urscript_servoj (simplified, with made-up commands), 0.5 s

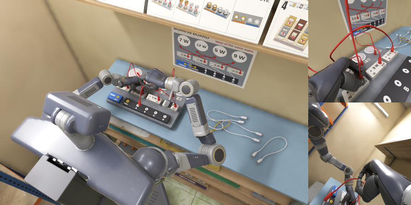R joints 36 65 -51 99 114 -65 -37, 424 19 324, 0 67 -74, 0 74 67, 0, tips 18 38 107, 19 51 108, 7 45 63, -10 43 56, -22 42 51. L joints 60 55 -81 96 73 -53 12, 524 124 75, -5 -44 -90, -92 36 -13, 5, tips 16 -37 124, 24 -56 125, 7 -58 126, -10 -43 56, -22 -42 51. Torso joints 526. Base. Camera -112 -419 1202, 44 33 -83, 47 -88 -9
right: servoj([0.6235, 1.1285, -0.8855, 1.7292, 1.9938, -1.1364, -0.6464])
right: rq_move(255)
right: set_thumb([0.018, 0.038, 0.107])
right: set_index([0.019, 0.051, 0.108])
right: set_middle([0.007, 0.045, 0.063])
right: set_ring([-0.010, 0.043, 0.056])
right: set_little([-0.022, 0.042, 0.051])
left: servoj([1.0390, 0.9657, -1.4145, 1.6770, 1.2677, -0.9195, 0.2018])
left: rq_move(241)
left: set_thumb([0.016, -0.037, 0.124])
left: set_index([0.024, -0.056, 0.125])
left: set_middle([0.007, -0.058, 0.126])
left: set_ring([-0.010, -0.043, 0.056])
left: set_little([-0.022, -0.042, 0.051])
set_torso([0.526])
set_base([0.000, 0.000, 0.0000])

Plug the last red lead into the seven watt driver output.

right: set_thumb([0.019, 0.046, 0.102])
right: set_index([0.021, 0.043, 0.103])
right: set_little([-0.021, 0.041, 0.052])
left: servoj([1.0382, 0.9659, -1.4143, 1.6774, 1.2701, -0.9198, 0.2020])
left: rq_move(188)
left: set_thumb([0.016, -0.027, 0.124])
left: set_index([0.025, -0.067, 0.125])
left: set_middle([0.007, -0.069, 0.125])
left: set_ring([-0.010, -0.041, 0.060])
left: set_little([-0.021, -0.040, 0.055])
set_base([0.000, 0.000, 0.0002])
